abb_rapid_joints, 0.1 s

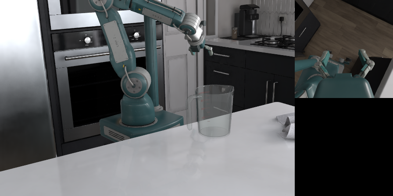R joints -44 -24 139 51 58 85, 130 288 179, -26 65 -71, 92 39 1, 70. Base. Camera 1189 -873 435, -75 60 -28, 63 77 -5
MoveAbsJ [-43.8,-24.5,138.8,50.6,58.0,85.4], vmax, fine, tool0;
g_MoveTo 69.8;
Set_base [0.0,0.0,0.0];

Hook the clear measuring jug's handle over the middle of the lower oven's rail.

MoveAbsJ [-40.9,-20.6,132.7,41.0,61.6,87.1], vmax, fine, tool0;
